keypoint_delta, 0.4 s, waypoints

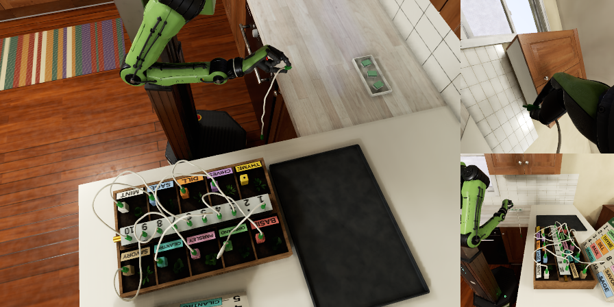R 163 767 679, 91 28 -32, 39 -84 39, 1, tips 16 35 124, 17 57 125, 6 45 63, -10 43 56. Base. Camera 1934, -2 90 43, 100 2 0

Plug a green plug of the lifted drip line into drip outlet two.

R500500500502496501498504498t502517494i502483493m500500500r500500500 B500500500
